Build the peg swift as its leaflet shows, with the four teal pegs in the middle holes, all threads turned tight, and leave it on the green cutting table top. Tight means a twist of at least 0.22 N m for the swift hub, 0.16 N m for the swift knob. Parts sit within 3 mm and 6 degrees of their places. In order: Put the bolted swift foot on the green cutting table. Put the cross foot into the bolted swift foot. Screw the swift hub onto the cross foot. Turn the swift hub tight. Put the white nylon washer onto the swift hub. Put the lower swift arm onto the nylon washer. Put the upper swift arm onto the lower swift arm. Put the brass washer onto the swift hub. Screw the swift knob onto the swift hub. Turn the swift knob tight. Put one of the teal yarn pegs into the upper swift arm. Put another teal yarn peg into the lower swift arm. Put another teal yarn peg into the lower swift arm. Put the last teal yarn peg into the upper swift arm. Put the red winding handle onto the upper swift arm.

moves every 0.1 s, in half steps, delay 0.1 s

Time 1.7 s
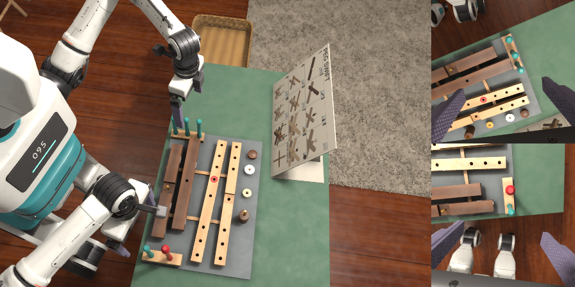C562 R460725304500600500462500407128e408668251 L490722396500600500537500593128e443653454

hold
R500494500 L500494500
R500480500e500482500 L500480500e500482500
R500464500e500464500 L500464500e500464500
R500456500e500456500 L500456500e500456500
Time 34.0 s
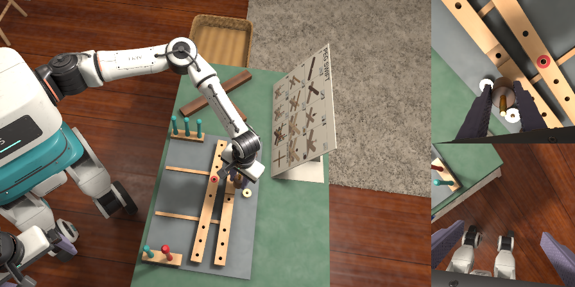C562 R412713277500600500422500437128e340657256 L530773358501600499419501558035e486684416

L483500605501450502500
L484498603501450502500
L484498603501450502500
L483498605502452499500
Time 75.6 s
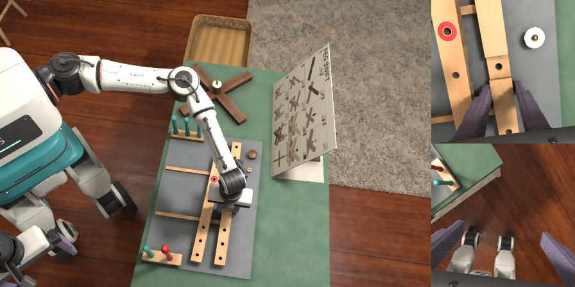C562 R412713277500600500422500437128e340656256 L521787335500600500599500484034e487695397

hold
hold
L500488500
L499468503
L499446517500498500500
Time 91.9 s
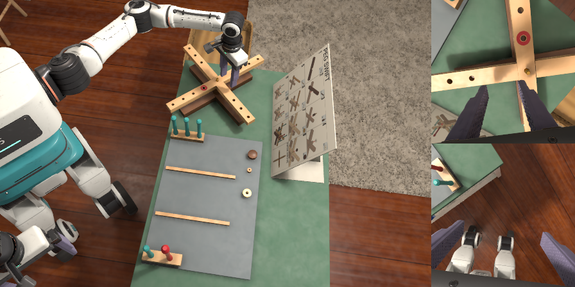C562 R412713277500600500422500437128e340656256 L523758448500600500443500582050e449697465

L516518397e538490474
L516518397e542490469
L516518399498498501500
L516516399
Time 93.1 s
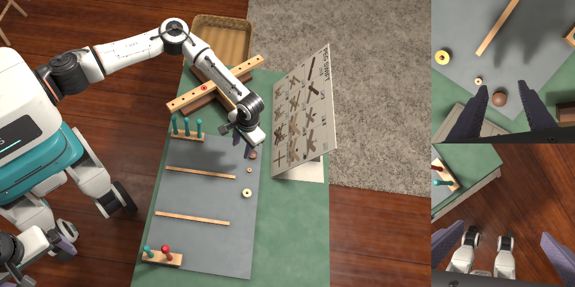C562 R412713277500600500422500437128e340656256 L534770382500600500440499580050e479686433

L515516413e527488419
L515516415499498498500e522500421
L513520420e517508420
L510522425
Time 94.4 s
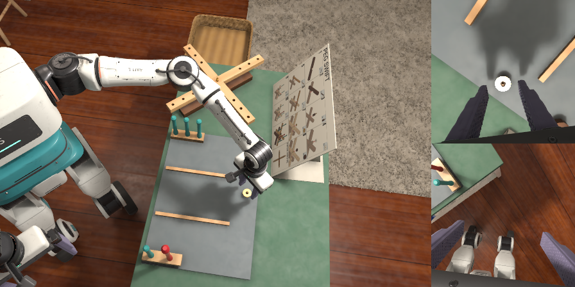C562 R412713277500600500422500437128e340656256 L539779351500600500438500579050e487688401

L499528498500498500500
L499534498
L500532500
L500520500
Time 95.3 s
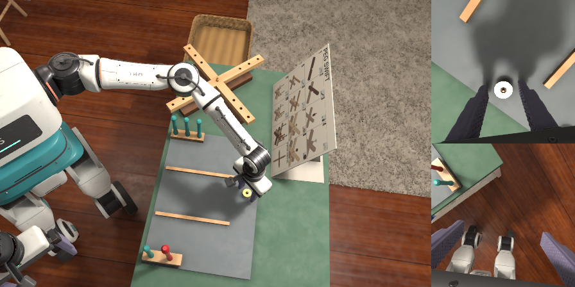C562 R412713277500600500422500437128e340656256 L539787351500600500438500578050e487692399

L500500500500500500460
L500500500500500500464
hold
hold
L500496500
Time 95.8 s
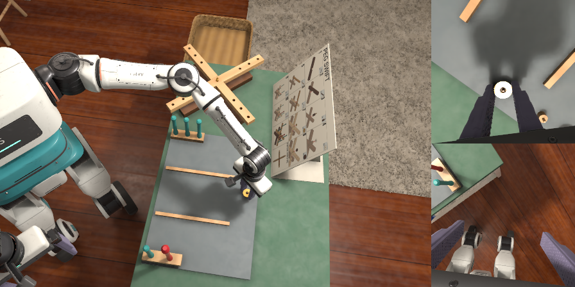C562 R412713277500600500422500437128e340656256 L539787351500600500438500578029e487692399

L499480503
L497460510
L491450537
L485450567e491468579
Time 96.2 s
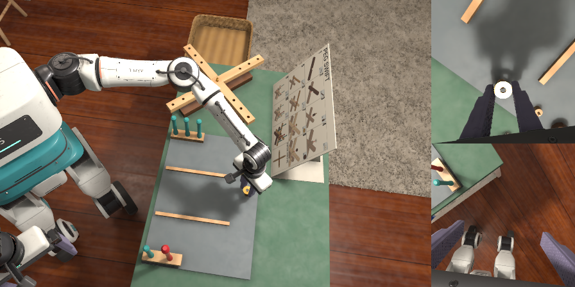C562 R412713276500600500422500437128e340656256 L538781353501600500438501578029e487690401

L480458589e484472596
L476466597
L475472599
L477476601
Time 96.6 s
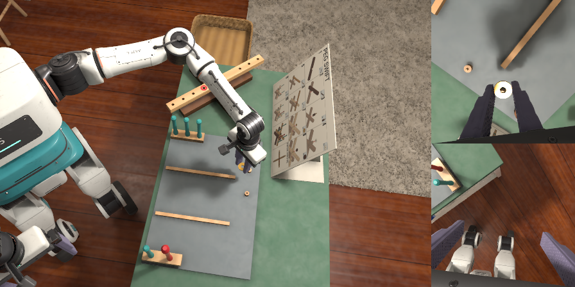C562 R412713277500600500422500437128e340656256 L534772372501600499438501578029e484685423

L477480601
L477480601
L475482601
L475484601
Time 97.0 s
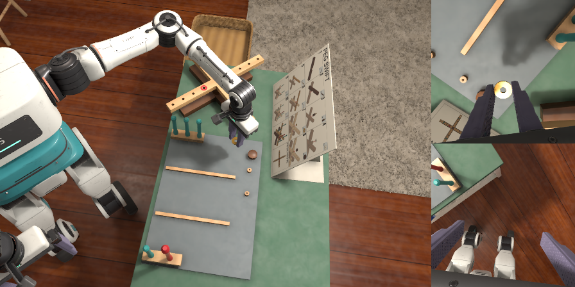C562 R412713277500600500422500437128e340656256 L528767395501600499438501578029e474688443

L477484601
L477484601e444530553
L477486599e444530547
L478488596e446524540
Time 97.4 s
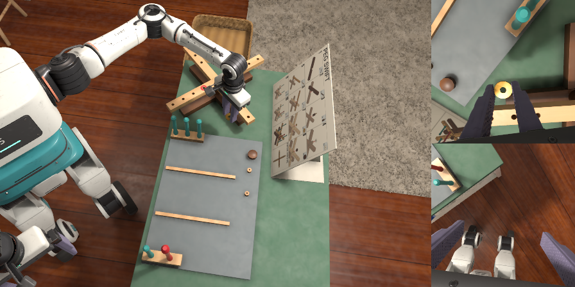C562 R412713277500600500422500437128e340656256 L523764418501600499438501578029e461694457

L479488594e448516534
L478490592e453514529
L478490590e456508526
L479490587e461504522
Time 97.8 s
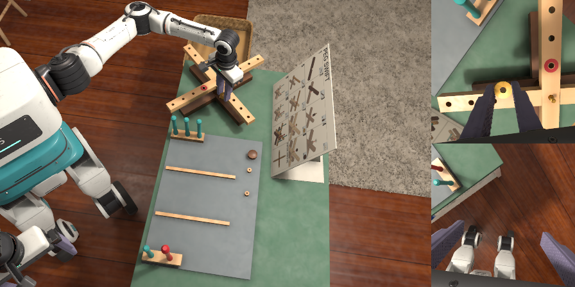C562 R412713277500600500422500437128e340656256 L518761438500600499438501578029e449699465

L480492583e463508517
L484498577
L488510557
L491518535
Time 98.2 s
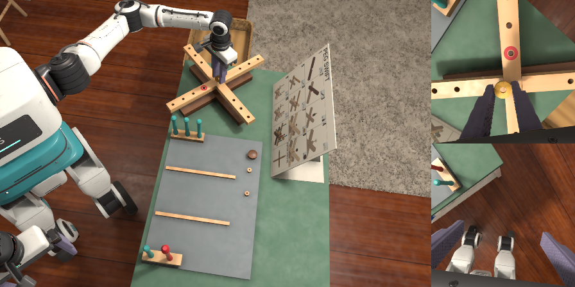C562 R412713277500600500422500437128e340656256 L513760456500600499438501578029e440700469

L495514516
hold
L500500500
hold
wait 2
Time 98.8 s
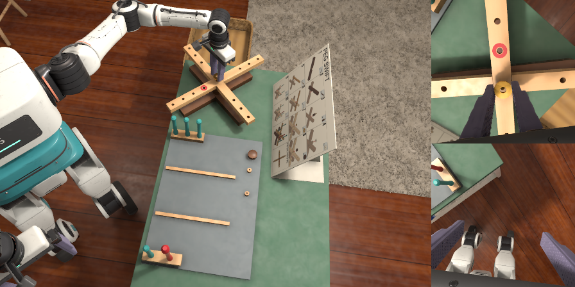C562 R412713277500600500422500437128e340656256 L513762459500600500438500578029e438700470

L502500499
L501500497
hold
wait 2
L500504500
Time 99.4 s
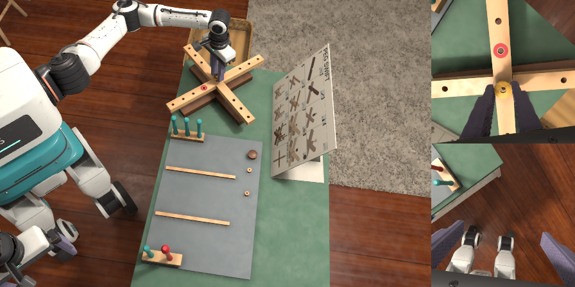C562 R412713277500600500422500437128e340656256 L513762459500600500438500578029e438700470

L502510499
L503516501
L500518500
L500518500
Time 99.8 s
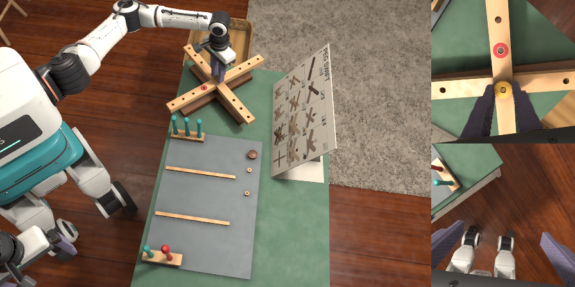C562 R412713277500600500422500437128e340656256 L513765459500600500438500578029e439701470

L500518500
hold
L500504500
hold
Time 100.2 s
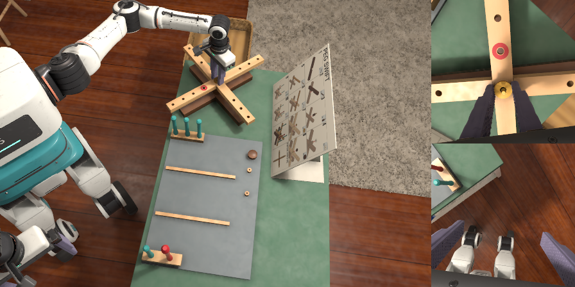C562 R412713277500600500422500437128e340656256 L513768459500600500438500578029e438701470

hold
L500500500500502500525
hold
L500498500500500500500
hold
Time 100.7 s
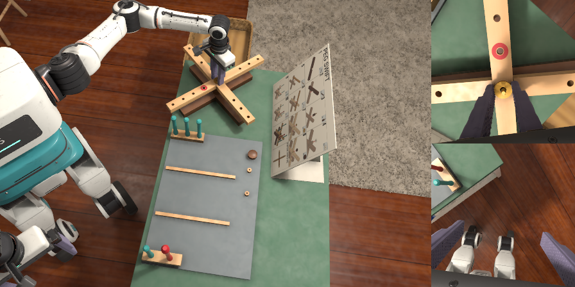C562 R412713277500600500422500437128e340656256 L513768459500600500438500579037e438701470

L500500500
hold
L500498500
L500480500
L502462495500498500500e504498499
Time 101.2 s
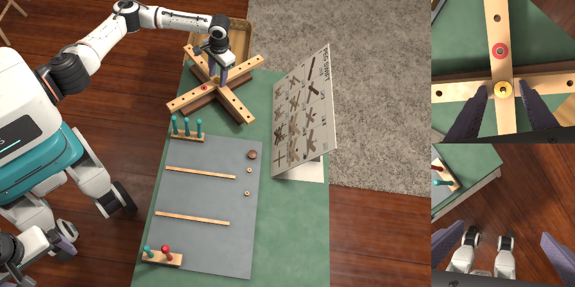C562 R412713277500600500422500437128e340656256 L513767459500600500438500579054e438701470

L512452473500490500500e521494493
L523454450500482500500e533492487
L533478430500476500500
L539502415500470500500
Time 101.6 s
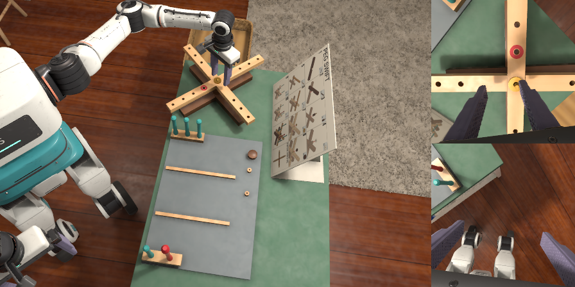C562 R412713277500600500422500437128e340656256 L517758451501600500431501572054e442700469

L541512410500468500500
L542512407500468500500
L542512407498468501500
L541512410498468501500
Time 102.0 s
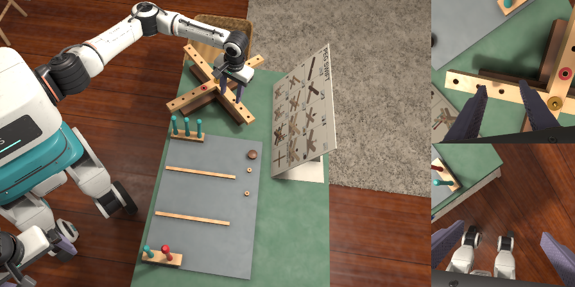C562 R412713277500600500422500437128e340656256 L526760431500600500415500553054e455696462

L541514410499470498500
L540516412499470498500
L539518415499470498500
L538520419499472498500
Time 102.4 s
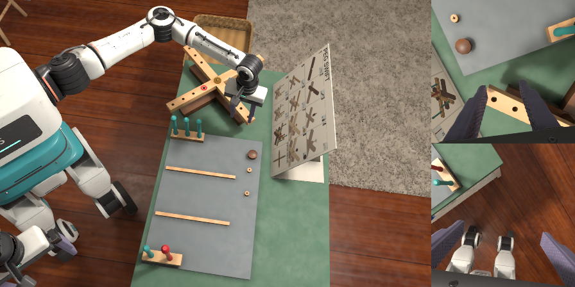C562 R412713277500600500422500437128e340656256 L535763411500600500405500531054e469690450

L535524423499474498500
L532530428497474499500
Re500500500 L529540437498478501500e534490431
L525546449500482500500e529494431
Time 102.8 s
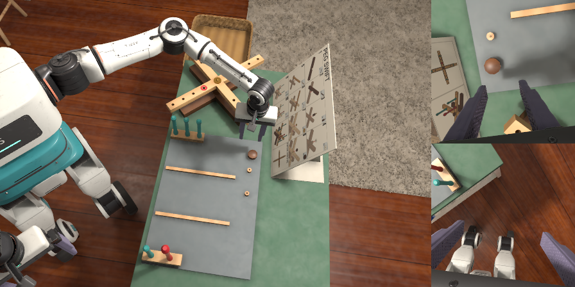C562 R412713277500600500422500437128e340656256 L543770395499600500401499511054e479687434

L518544466499488498500
L507542485
L503526497
L500508500499500498500
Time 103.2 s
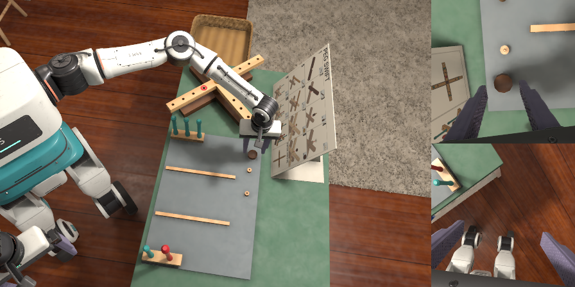C562 R412713277500600500422500437128e340656256 L546779389499600500400499504054e484687423

hold
hold
hold
hold
L500518500
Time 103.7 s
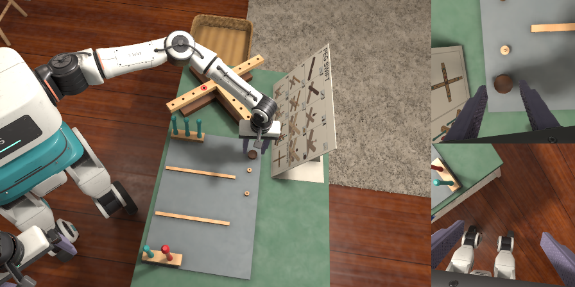C562 R412713277500600500422500437128e340656256 L546780389500600500400500504054e484687423

L500534500500502500500
L500540500
L500538500
L500522500
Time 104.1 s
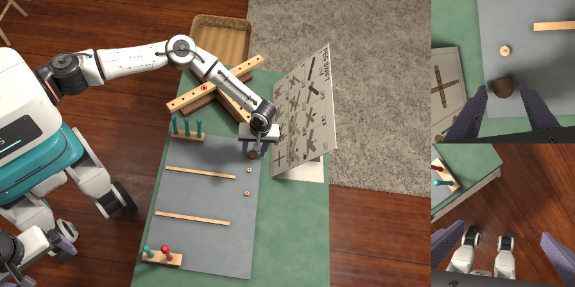C562 R412713277500600500422500437128e340656256 L546786389500600500400500505054e484689421

L500506500
L500500500
hold
L500500500500500500477
hold
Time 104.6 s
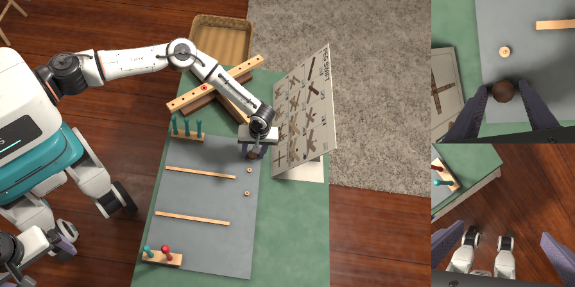C562 R412713277500600500422500437128e340656256 L546789389500600500400500505054e484691420

hold
hold
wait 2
L500498500
L497482503500498500500
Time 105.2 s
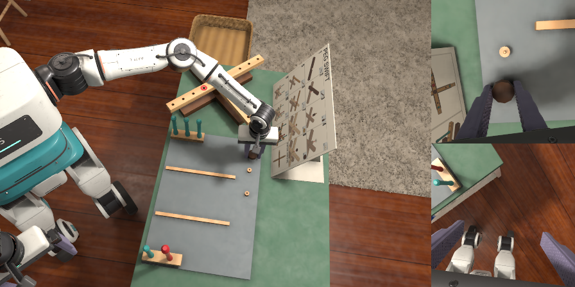C562 R412713277500600500422500437128e340656256 L546789389500600500400500505035e484691420

L492462507500496500500
L476448523500488500500
L459444541500480500500
L443452555499472503500
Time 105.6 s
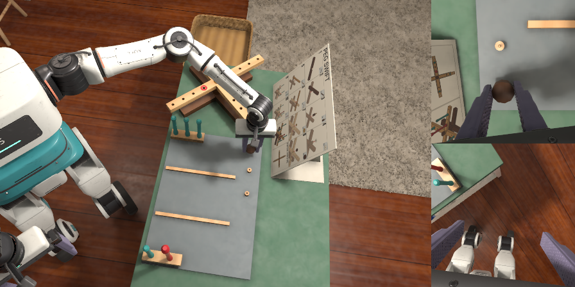C562 R412713276500600500422500437128e340656256 L542780392501600500400501498035e482688427

L435462562499468503500
L434470567501466502500
L437474570501466502500
L442476572501466502500e434532567
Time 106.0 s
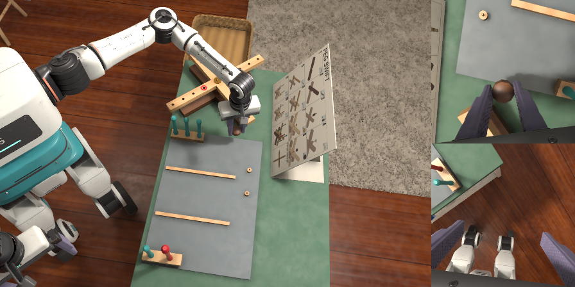C562 R412713277500600500422500437128e340656256 L528771406501600500404501474035e470690448

L450476576501464504500
L459476579501464504500
L465476584501466502500
L475476587501466502500
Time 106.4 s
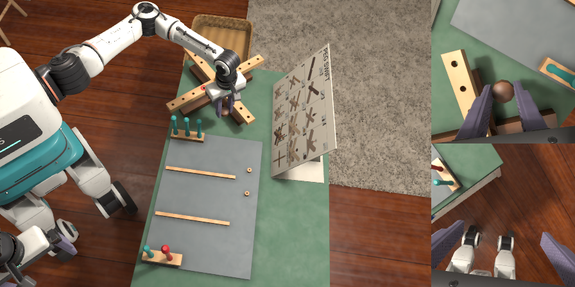C562 R412713277500600500422500437128e340656256 L518766423501600500414500449035e455696462

L482476591501466502500e457518523
L489476591501466502500
L493478591502468499500
L494482589503470501500
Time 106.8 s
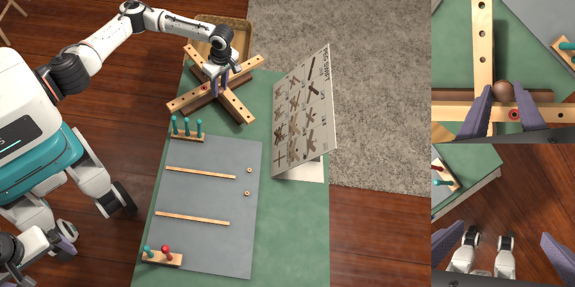C562 R412713277500600500422500437128e340656256 L514760443500600499430499428035e444699468

L495490580501472502500
L498506556502480499500
L500520530502488499500
L500516513
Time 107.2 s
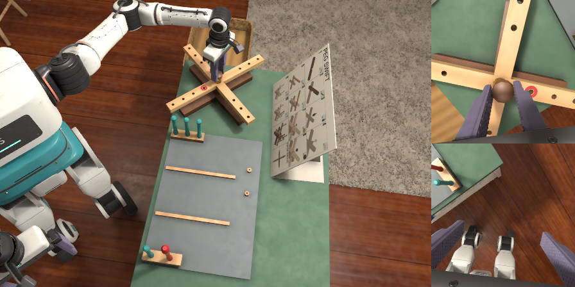C562 R412713277500600500422500437128e340656256 L513760458500600500445500417035e439699470

hold
hold
hold
L501500502500494500500
L501502502500488500500
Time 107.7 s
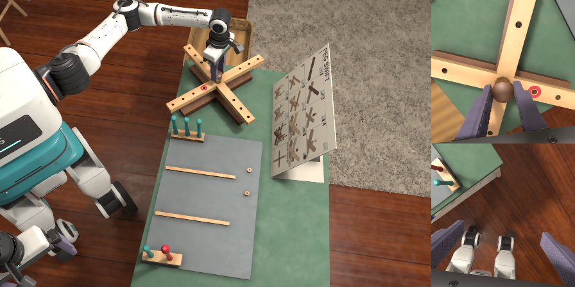C562 R412713277500600500422500437128e340656256 L513761459500600500446500416035e439699470

L501504502500486500500
L500504500500486500500
L500508500500490500500
L500512500e497510499
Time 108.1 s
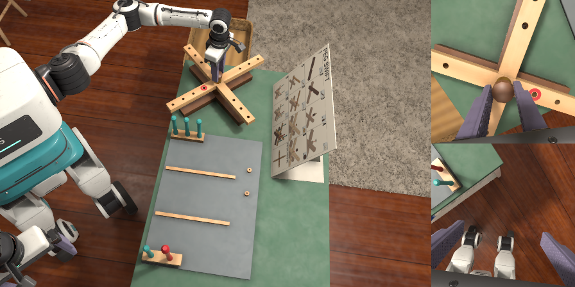C562 R412713277500600500422500437128e340656256 L513762459500600500454500411035e439700470

L500514500
L500514500
L500510500
hold
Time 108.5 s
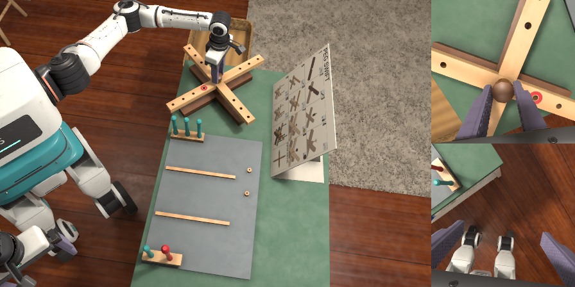C562 R412713277500600500422500437128e340656256 L513765459500600500456500410035e439701470

hold
L500504500500546500500
L500504500500592500500
L500504500500608500500e496498501
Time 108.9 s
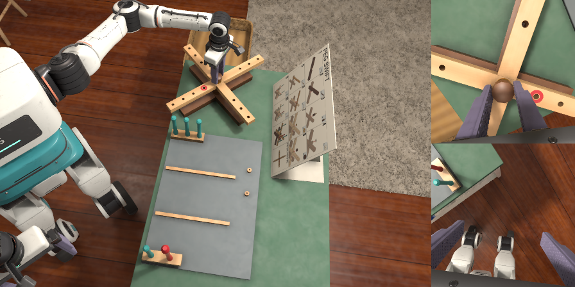C562 R412713277500600500422500437128e340656256 L513765459500600500444500417035e439700470

L500504500500608500500
L500504500500608500500
L500504500500610500500
L500504500500610500500e498498501
